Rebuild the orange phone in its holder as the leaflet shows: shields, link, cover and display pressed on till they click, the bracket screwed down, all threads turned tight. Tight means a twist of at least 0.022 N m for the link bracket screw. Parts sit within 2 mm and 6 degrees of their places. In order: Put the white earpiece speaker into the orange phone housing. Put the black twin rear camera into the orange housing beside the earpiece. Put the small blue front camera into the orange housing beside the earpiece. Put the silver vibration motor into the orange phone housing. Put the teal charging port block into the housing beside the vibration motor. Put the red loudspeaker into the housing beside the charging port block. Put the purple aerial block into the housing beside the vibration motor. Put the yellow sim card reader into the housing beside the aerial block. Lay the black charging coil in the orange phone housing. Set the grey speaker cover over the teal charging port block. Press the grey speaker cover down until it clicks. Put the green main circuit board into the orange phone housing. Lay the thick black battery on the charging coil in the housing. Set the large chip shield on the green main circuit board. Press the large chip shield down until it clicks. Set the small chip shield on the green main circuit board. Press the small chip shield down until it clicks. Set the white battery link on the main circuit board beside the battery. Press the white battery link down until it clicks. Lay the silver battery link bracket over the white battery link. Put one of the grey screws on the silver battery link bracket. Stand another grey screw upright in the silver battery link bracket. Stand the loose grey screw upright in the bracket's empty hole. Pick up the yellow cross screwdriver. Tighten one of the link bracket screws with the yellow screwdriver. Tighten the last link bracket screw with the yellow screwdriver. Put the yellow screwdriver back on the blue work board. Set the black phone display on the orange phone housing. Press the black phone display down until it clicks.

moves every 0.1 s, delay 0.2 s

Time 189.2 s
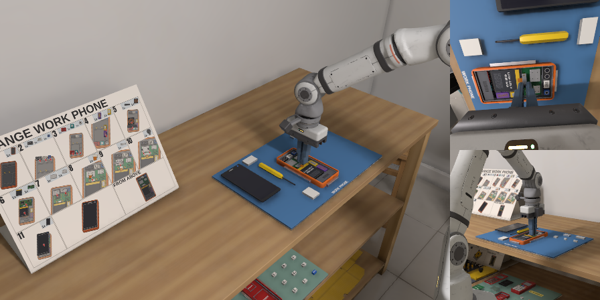C535 R557687502500600499430501571005e622578459

hold
R500502500
R500502500
hold
hold
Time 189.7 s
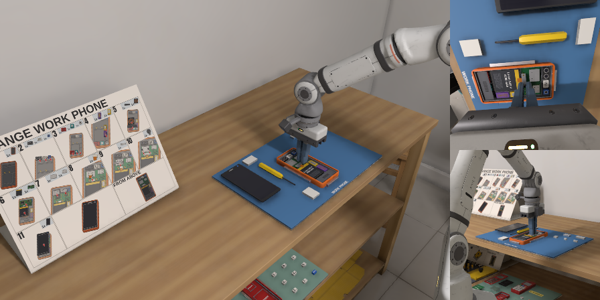C535 R556687502500600499430501572005e622579459

hold
R500501500
hold
R500502500
hold
hold
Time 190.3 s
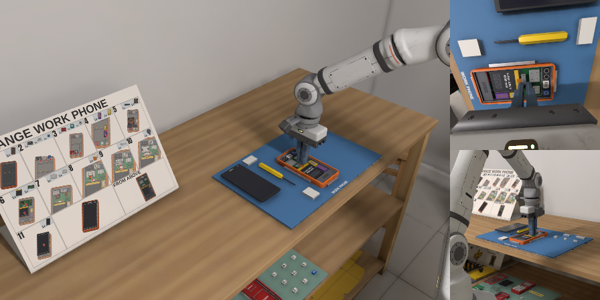C535 R556687502500600499430501572005e622579459

hold
hold
R501502500500500500505
hold
R500501500
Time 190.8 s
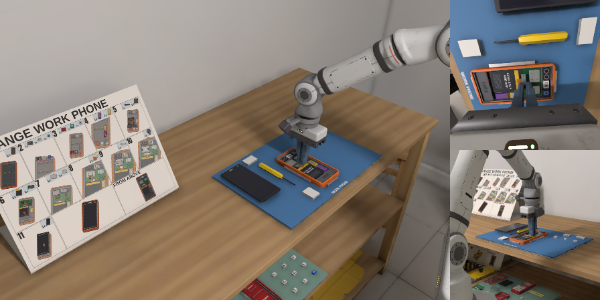C535 R556688502500600499430501572005e622579459

R500499501
R500496500
R500494500
R500494500
hold
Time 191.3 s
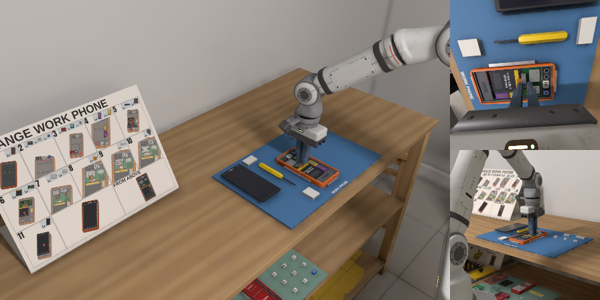C535 R556687502500600499430501572009e622578459

hold
hold
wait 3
R500498500
R500496501500500500505
R500494506
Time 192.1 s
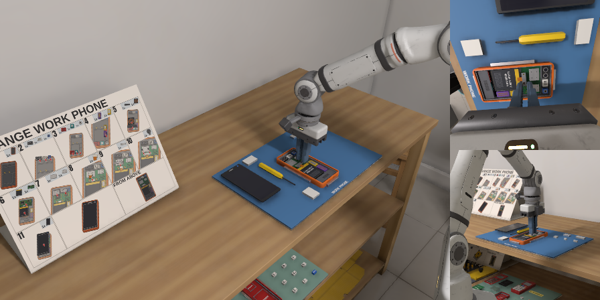C535 R556686503500600499430501572009e622578459

R501494514
R502495529500499500500
R502498542
R503500551500499500497
R503501554500499500500
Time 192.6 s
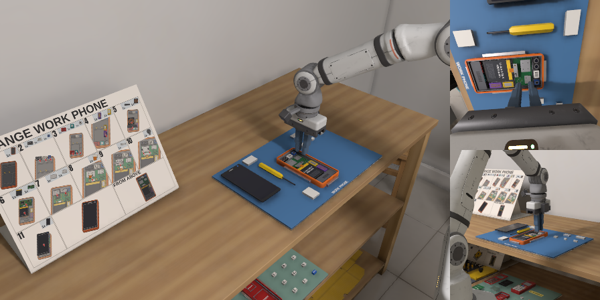C535 R557683511500600499430500571014e622579462

R503501553500499500500
R502502548
R501503534501499500500
R501505520
R500505509
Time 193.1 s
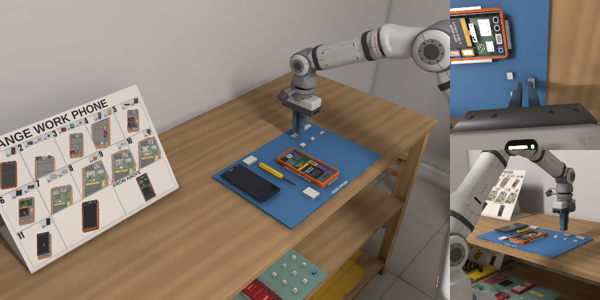C535 R558684538500600499429501570011e619589477

R500505503
R500502500
hold
hold
hold
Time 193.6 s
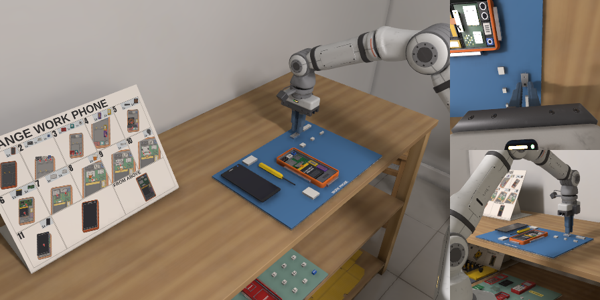C535 R558686542500600499428501570011e618592480

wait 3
R500502500
R500505500
R500506500500499500500
R500504500
R501502500
R501502500
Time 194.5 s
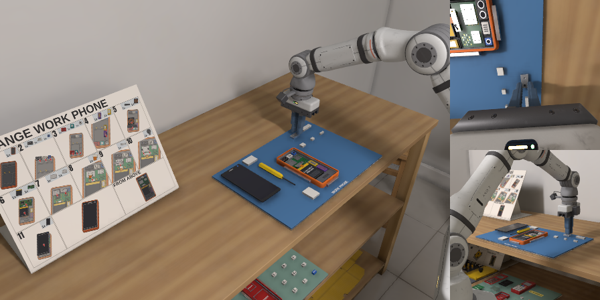C535 R558688542500600500428501569011e618592481

hold
hold
R500500500500500500496
hold
hold
hold
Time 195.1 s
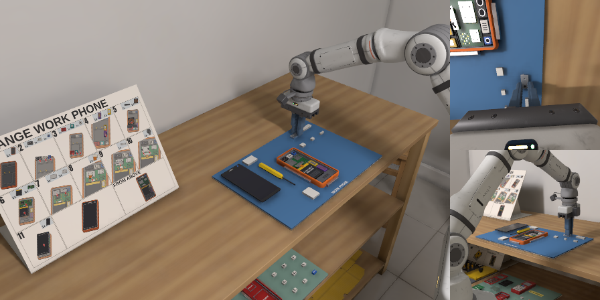C535 R558688542500600500428500569011e618593481

R500499499500500500497
hold
hold
R500500500500500500508
hold
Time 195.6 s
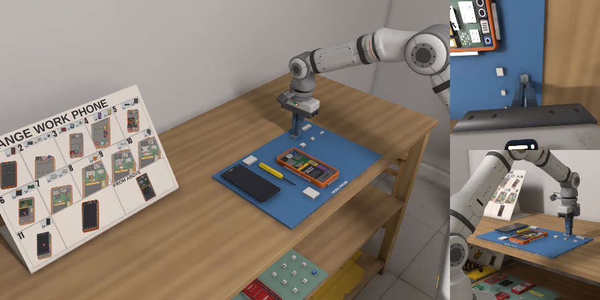C535 R558688542500600500428501569004e618592481

hold
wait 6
R500497500
R500493500
R500489500
R500488500
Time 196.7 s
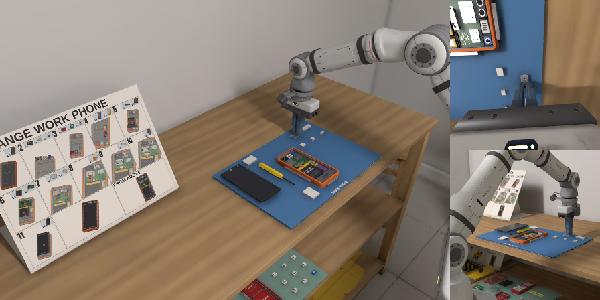C535 R558688542500600500428501569005e618592481

R500490499
R499494495
R498497484
R497499473500501500500
R495499460
